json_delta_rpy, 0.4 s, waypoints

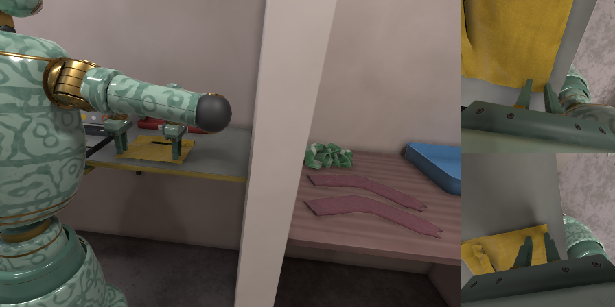R 348 -331 90, 0 0 -100, -97 -24 0, 24. L 298 -132 88, 0 0 -100, -97 -24 0, 24. Base. Camera -387 -776 499, 86 28 -42, 34 -94 7

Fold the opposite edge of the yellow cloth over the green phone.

{"right": {"position": {"x": -1.5, "y": -0.9, "z": -20.0}, "rotation": {"roll": 0.0, "pitch": -0.5, "yaw": 0.1}, "grip": 0.17}, "left": {"position": {"x": -3.5, "y": 2.3, "z": -20.6}, "rotation": {"roll": 0.2, "pitch": 0.3, "yaw": 0.0}, "grip": 0.16}}
